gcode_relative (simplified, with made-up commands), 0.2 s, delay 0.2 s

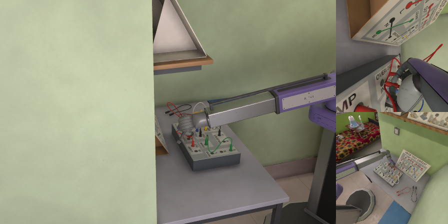R 594 -482 891, -66 0 -75, 0 -100 0, 0, tips 15 38 105, 19 57 103, 7 32 70, -8 29 65, -17 31 57. Base. Camera 1702 817 1928, -53 -71 -47, -80 60 0

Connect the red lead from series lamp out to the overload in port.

G91 G1 X0.3 Y0.1 Z0.1
